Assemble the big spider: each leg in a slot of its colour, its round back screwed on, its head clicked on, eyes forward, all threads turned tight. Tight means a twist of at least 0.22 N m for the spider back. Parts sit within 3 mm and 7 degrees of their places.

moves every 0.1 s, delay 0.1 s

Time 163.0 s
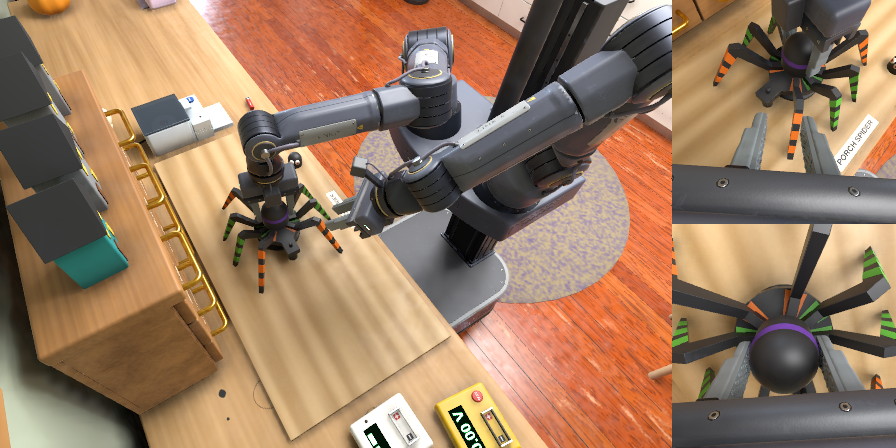C555 R470686387500600500600500498058e545626414 L501665370434571523533500594030e603576374

R502509501499559501500e498519494
R501509501499555501500e497518495
R501509501500546501500
R501509501500531501500
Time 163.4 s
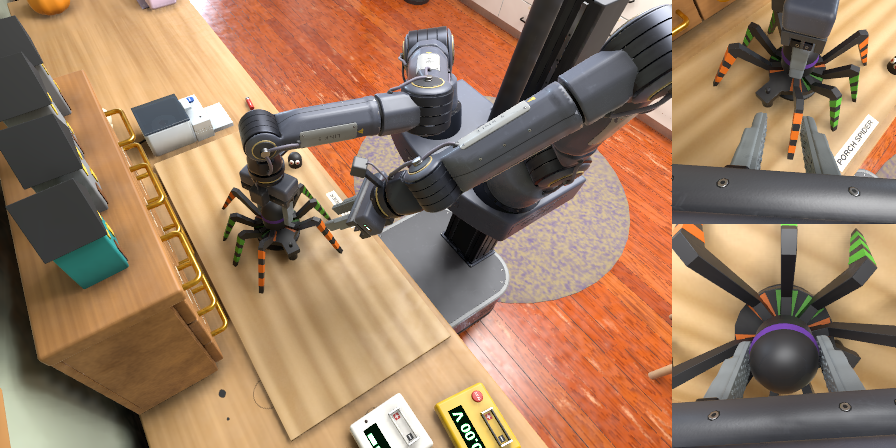C555 R470686387500600499574500433058e546629412 L501665370434571523533500594030e603576374

R501509501500515501500
hold
hold
R501509501501500500511
hold
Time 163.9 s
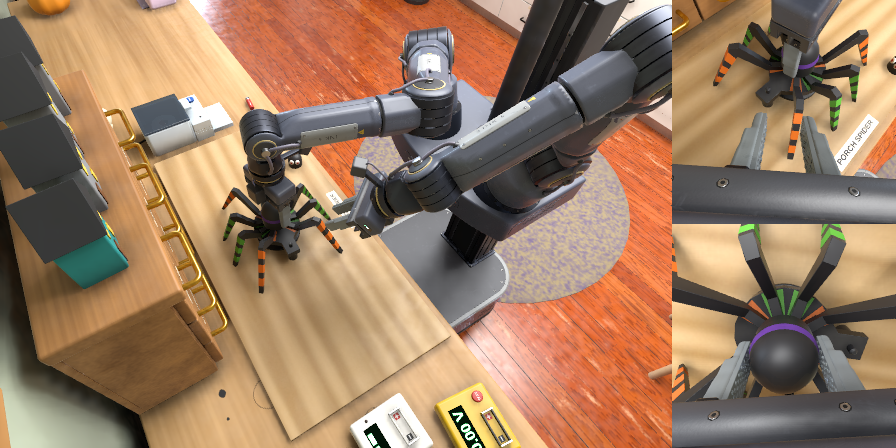C555 R470686387500600499569500428058e546629412 L501665370434571523533500594030e603576374

hold
hold
hold
R500502503500500501500 L501499502
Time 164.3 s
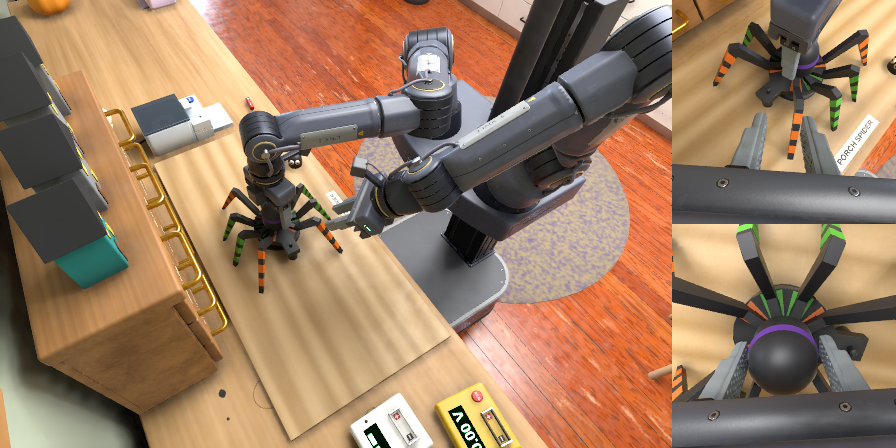C555 R470688387500600500569500428069e546630412 L501665369434571523533500595030e603576374

R501499503499498501500
R501498502500486500500
R501498502500471500500
R501498502500457500500
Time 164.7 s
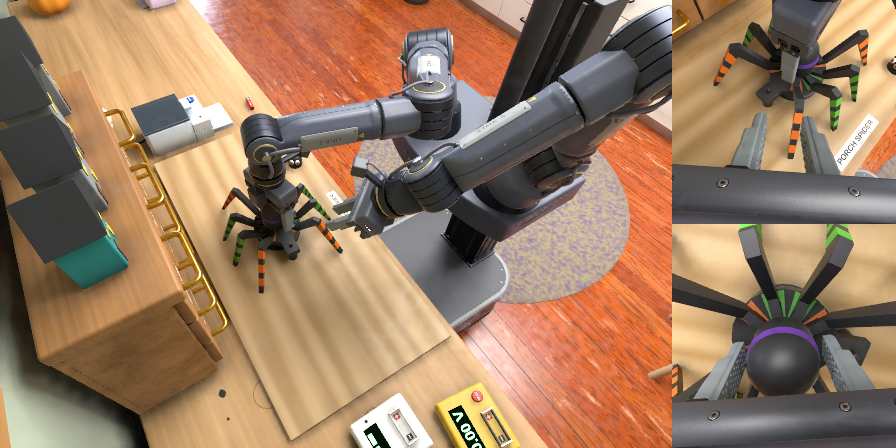C555 R470688387500600500582500443069e546629412 L501665370434571523533500594030e603576374

R501498502500448500500
R500497502500443501500
R500497502500441501500e492501501
R501498502500441500500
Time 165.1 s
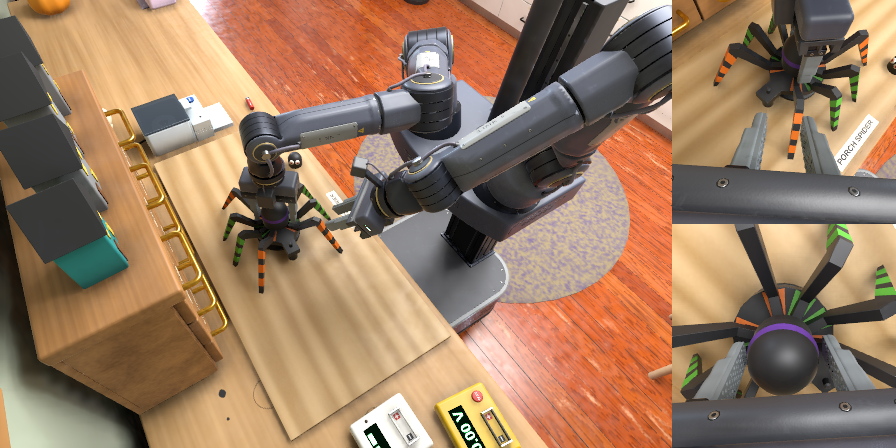C555 R470687387499600500600501507069e546626413 L501665370434571523533500594030e603576374

R501500502500442500500
R501501502500443500500
R501501502500442500500
R500500502500442500500
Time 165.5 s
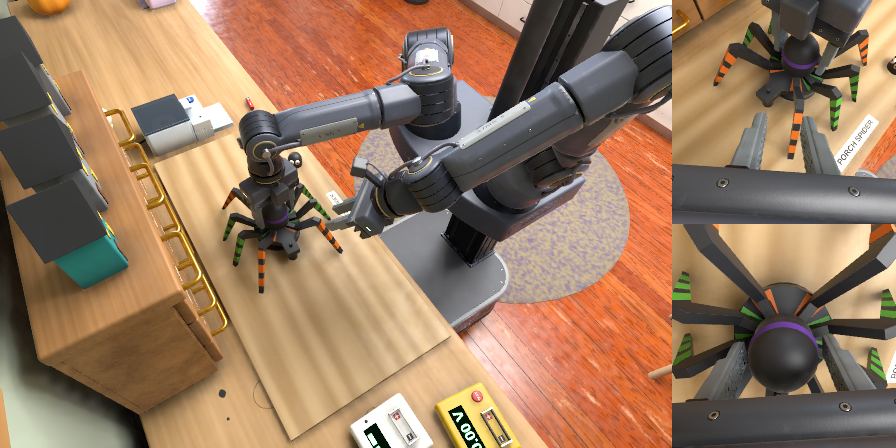C555 R470686387500600500561500579069e546622415 L501665370434571523533500594030e603576374

R500500502500441501500
R501500502500443501500
R501501502500442500500e491502501
R501501503500442500500
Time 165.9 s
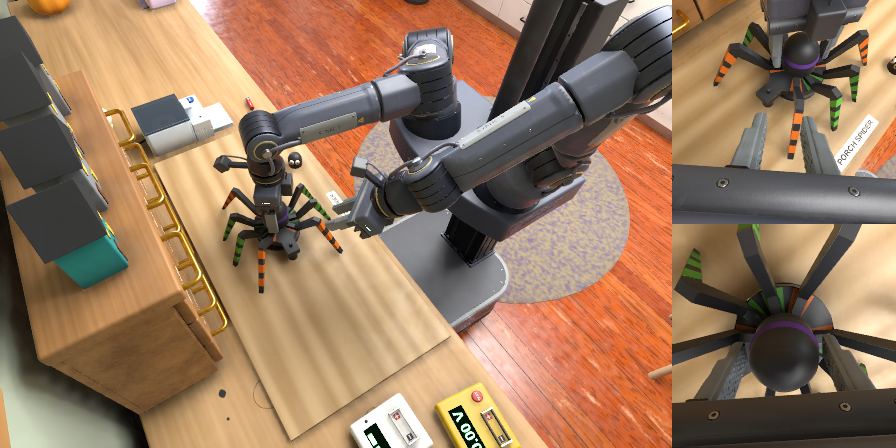C555 R470686387499600500482500598069e545619417 L501665370434571523533500594030e603576374

R500501503500441500500
R501500502500441500500
R501500502500441500500
R500500502500442500500
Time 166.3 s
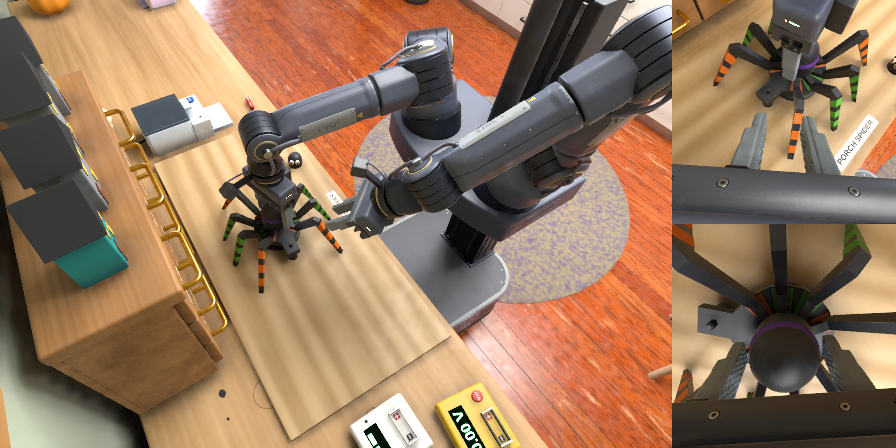C555 R470686387500600500414500551069e543614419 L501665370434571523533500594030e603576374

R500501502500443500500
R500501502500442500500
R501500502500443500500e490502502
R501500502500441500500
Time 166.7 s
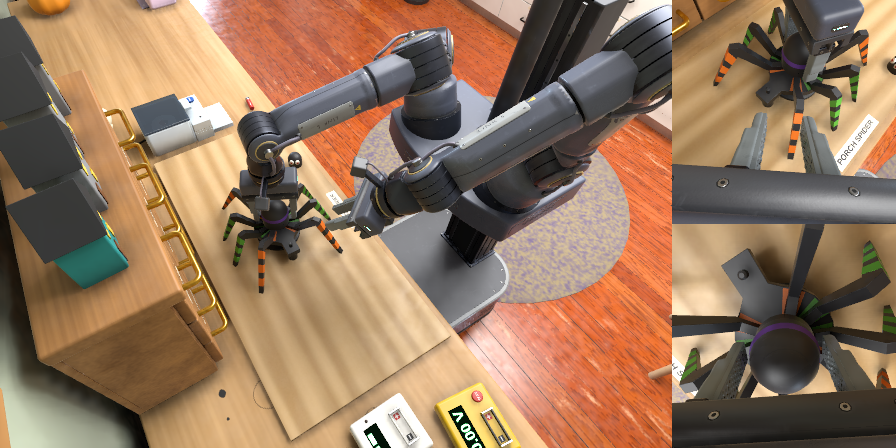C555 R470686387500600500408500461069e541610422 L501665370434571523533500594030e603576374

R501500502500441500500
R500500502500443500500
R500500503500444500500
R501501503500452500500
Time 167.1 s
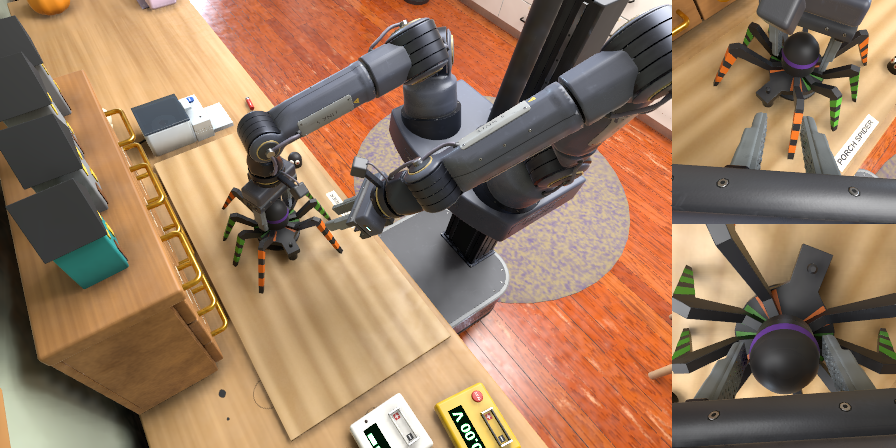C555 R470686387500600500458500409069e538606425 L501665370434571523533500594030e603576374

R501501502500461500500
R501500502500478500500
hold
hold
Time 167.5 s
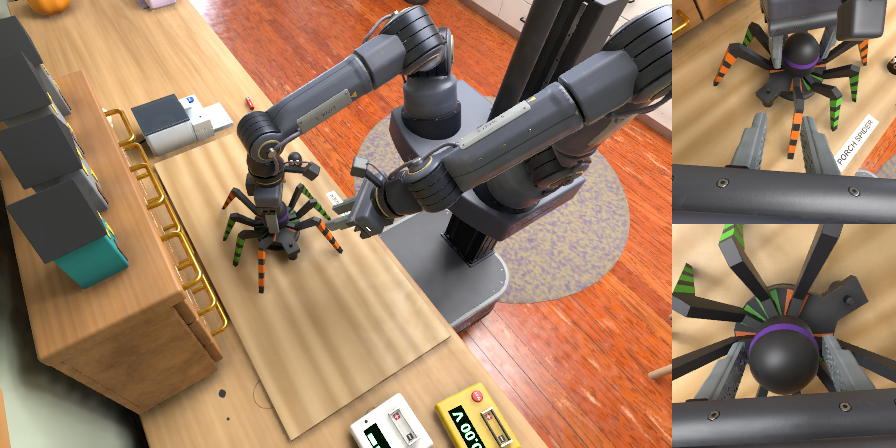C555 R470686387500600500503500400069e537604427 L501665370434571523533500594030e603576374

R501501502
R501501502499500500460
R501501502499500500460
R500500502500500500460
